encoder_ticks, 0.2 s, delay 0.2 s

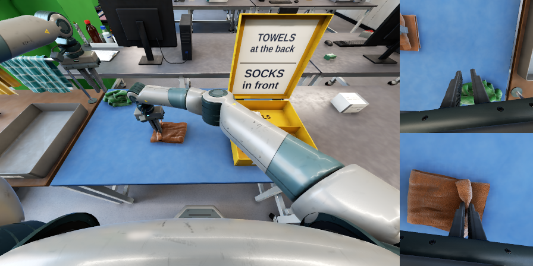R joints 75 -21 -92 51 -105 87 -108, 580 235 36, 0 -8 -100, 0 100 -8, 8. L joints 102 52 -105 70 -81 88 -153, 690 495 232, 0 0 -100, -18 98 0, 20. Torso joints 733. Base. Head 0 54. Camera 129 4 648, 58 0 -82, 0 -100 0
2897,1812,996,2625,858,3040,824,8,3212,2642,859,2847,1121,3047,309,20,733,0,0,2048,2048,2666

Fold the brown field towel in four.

2896,1816,997,2629,858,3036,824,24,3212,2642,859,2846,1121,3047,309,20,733,0,0,2048,2049,2666
